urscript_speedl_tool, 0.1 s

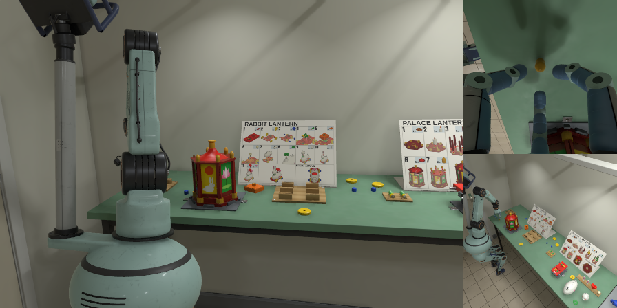R -363 421 1306, 0 100 0, 67 0 74, 38, tips 0 -27 147, 23 14 146, -24 14 146. Base. Camera 1274, -1 21 98, 100 4 0

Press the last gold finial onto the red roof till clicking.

speedl(in_tool([0.010, -0.002, 0.012, 0.00, 0.00, 0.00]), a=5)
rq_move(186)
set_thumb([0.000, 0.000, 0.000])
set_index([0.000, 0.000, 0.000])
set_middle([0.000, 0.000, 0.000])
set_base([0.000, 0.000, 0.00])
